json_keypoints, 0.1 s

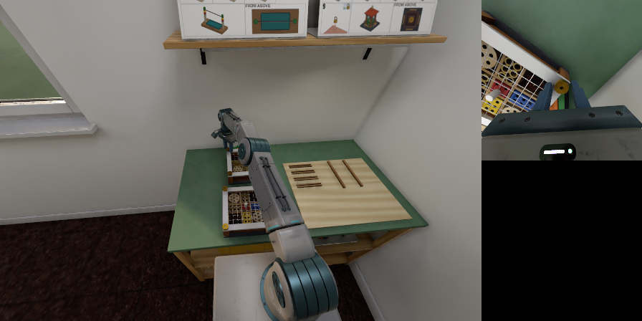R 764 163 94, -1 0 -100, 73 68 0, 35. Base. Camera 4 144 772, 69 -5 -72, -7 -100 0
{"arm": {"points": [765.2, 163.2, 214.2, 744.3, 144.6, 94.3, 784.6, 182.3, 94.1]}, "base": [0.0, 0.0, 0.000]}

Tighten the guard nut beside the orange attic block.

{"arm": {"points": [765.3, 163.5, 214.1, 754.9, 137.5, 94.2, 774.1, 189.2, 94.0]}}
